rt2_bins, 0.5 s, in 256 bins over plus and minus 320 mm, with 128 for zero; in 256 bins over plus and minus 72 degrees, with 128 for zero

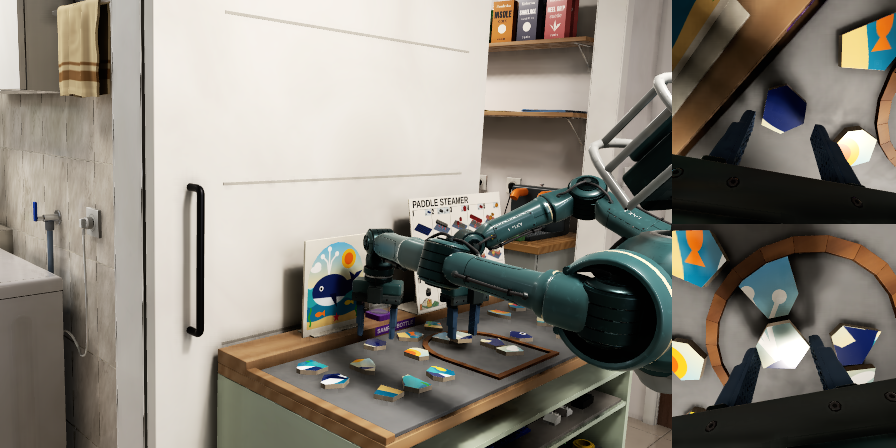R 500 -72 49, 1 0 -100, -22 -97 0, 54. L 629 86 48, 0 0 -100, -86 -50 0, 62. Base. Camera -336 1215 520, 69 -71 -15, -71 -70 4

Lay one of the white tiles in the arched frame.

0 128 129 123 128 128 128 141 128 128 123 128 128 127 112 128 128 128
